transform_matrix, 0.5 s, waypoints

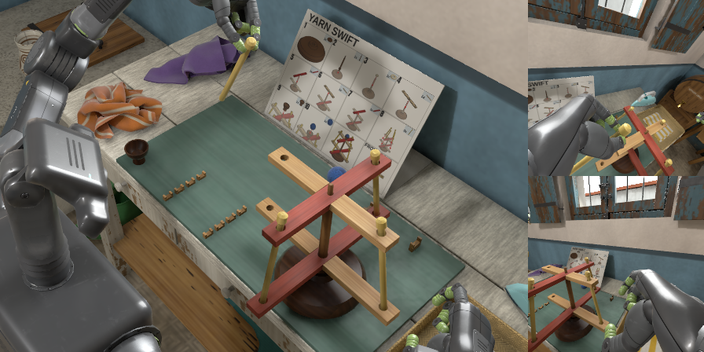R 384 -387 325, 13 69 -71, 94 14 31, 33, tips 15 13 110, 15 80 110, 7 43 74, -10 40 66, -21 39 60. L 503 112 488, -27 -74 -61, -96 27 10, 0, tips 15 -36 125, 16 -57 126, 7 -45 62, -10 -43 56, -22 -41 51. Base. Camera -108 -576 1119, 48 50 -72, 73 -69 0
right matrix: -0.315 0.940 0.131 0.384 0.705 0.140 0.695 -0.387 0.635 0.311 -0.707 0.325; gripper: 0.033; thumb: 0.015 0.013 0.110; index: 0.015 0.080 0.110; middle: 0.007 0.043 0.074; ring: -0.010 0.040 0.066; little: -0.021 0.039 0.060
left matrix: -0.088 -0.959 -0.270 0.503 -0.616 0.266 -0.742 0.112 0.783 0.101 -0.614 0.488; gripper: 0.000; thumb: 0.015 -0.036 0.125; index: 0.016 -0.057 0.126; middle: 0.007 -0.045 0.062; ring: -0.010 -0.043 0.056; little: -0.022 -0.041 0.051
base: 0.000 0.000 0.000

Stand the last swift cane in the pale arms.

right matrix: -0.315 0.941 0.124 0.384 0.705 0.144 0.695 -0.387 0.636 0.307 -0.708 0.325; gripper: 0.034; index: 0.016 0.081 0.111; middle: 0.007 0.044 0.073
left matrix: -0.060 -0.937 -0.344 0.503 -0.382 0.340 -0.859 -0.006 0.922 0.080 -0.379 0.505; thumb: 0.017 -0.050 0.120; index: 0.018 -0.042 0.120; middle: 0.007 -0.045 0.063; little: -0.021 -0.041 0.051
